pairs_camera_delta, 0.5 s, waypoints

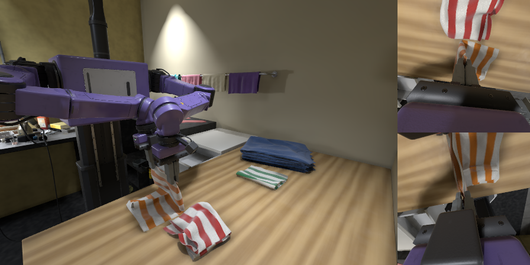R -163 116 661, 13 96 23, -77 25 -59, 9. L -82 144 564, 3 94 35, -77 24 -59, 7. Base. Camera 1230, 1 -97 -26

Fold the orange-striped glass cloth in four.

R: position x=-36 y=+33 z=-24 rotation rx=+2.4 ry=+0.5 rz=-2.1 grip=-4 | L: position x=-36 y=+33 z=-23 rotation rx=+2.1 ry=+0.6 rz=-2.4 grip=-1
